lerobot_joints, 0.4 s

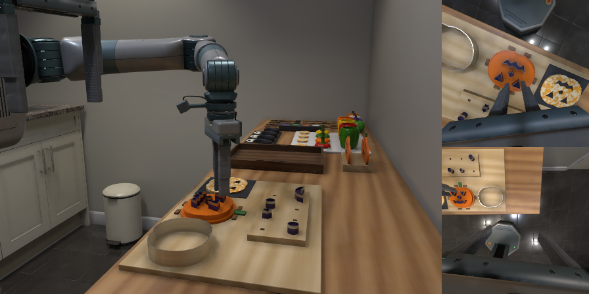R joints 123 33 -101 112 -62 88 -105, 507 -127 303, 0 0 -100, 0 -100 0, 128. L joints 95 43 -103 105 -89 80 -80, 598 238 63, 0 0 -100, -64 77 0, 31. Torso joints 696. Base. Camera 935 -532 352, -39 89 -22, 92 40 -1
{"right_j1.pos": 123.1, "right_j2.pos": 33.1, "right_j3.pos": -100.5, "right_j4.pos": 111.7, "right_j5.pos": -61.7, "right_j6.pos": 87.8, "right_j7.pos": -104.5, "right_grip.pos": 100, "left_j1.pos": 94.8, "left_j2.pos": 43.3, "left_j3.pos": -102.6, "left_j4.pos": 104.6, "left_j5.pos": -89.3, "left_j6.pos": 80.2, "left_j7.pos": -79.7, "left_grip.pos": 24, "t1.pos": 695.7, "forward.pos": 0.0, "left.pos": 0.0, "turn_left.pos": 0.0}

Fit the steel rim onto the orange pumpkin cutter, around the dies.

{"right_j1.pos": 123.0, "right_j2.pos": 33.2, "right_j3.pos": -100.6, "right_j4.pos": 111.7, "right_j5.pos": -61.7, "right_j6.pos": 87.7, "right_j7.pos": -104.6, "right_grip.pos": 100, "left_j1.pos": 96.6, "left_j2.pos": 34.4, "left_j3.pos": -102.3, "left_j4.pos": 103.1, "left_j5.pos": -86.8, "left_j6.pos": 80.5, "left_j7.pos": -52.4, "left_grip.pos": 55, "t1.pos": 696.0, "forward.pos": -0.1, "left.pos": 0.1, "turn_left.pos": 0.0}
